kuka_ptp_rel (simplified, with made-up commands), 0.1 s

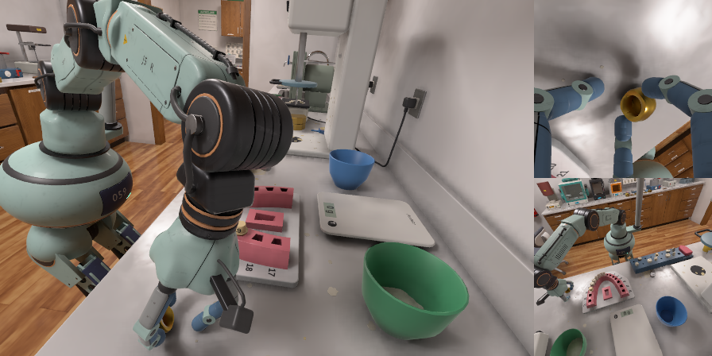R joints 40 58 42 -7 83 131, 439 -453 22, -28 -6 -96, -94 -18 29, 40, tips 0 -28 146, 24 14 146, -24 14 146. Torso joints 244. Base. Camera 557 -659 326, -8 90 -43, 99 12 7

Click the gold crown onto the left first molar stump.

GRIP(50.0)
